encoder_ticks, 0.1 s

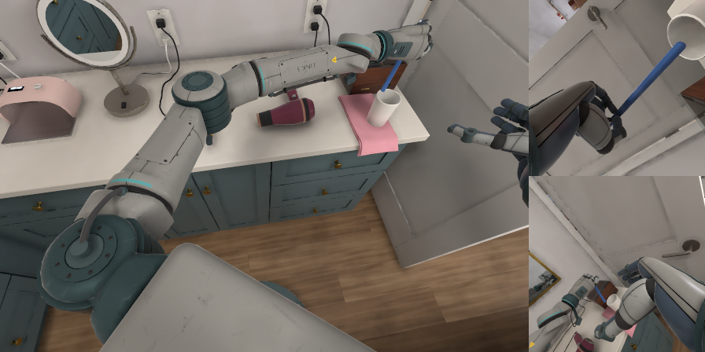R joints 151 88 38 142 23 46 -46, 520 -146 321, 54 80 -28, 83 -56 0, 93, tips 15 -10 122, 21 103 119, 4 105 123, -13 105 119, -28 101 98. L joints 85 22 93 61 -151 -4 -30, 822 -2 268, 100 2 -6, -2 100 0, 0, tips 18 -39 103, 19 -61 104, 7 -33 71, -8 -30 65, -17 -31 57. Torso joints 767. Camera 109 32 607, 44 24 -86, 48 -88 0
3767,3050,2478,3665,2308,2570,1529,93,15,-10,122,21,103,119,4,105,123,-13,105,119,-28,101,98,3020,2294,3110,2737,335,2001,1708,0,18,-39,103,19,-61,104,7,-33,71,-8,-30,65,-17,-31,57,767

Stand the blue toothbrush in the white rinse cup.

3767,3053,2478,3666,2309,2569,1527,93,15,-10,122,21,103,119,4,105,123,-13,105,119,-28,101,98,2994,2201,3144,2609,276,2072,1654,0,19,-45,99,20,-54,100,7,-33,70,-8,-30,63,-17,-31,58,767
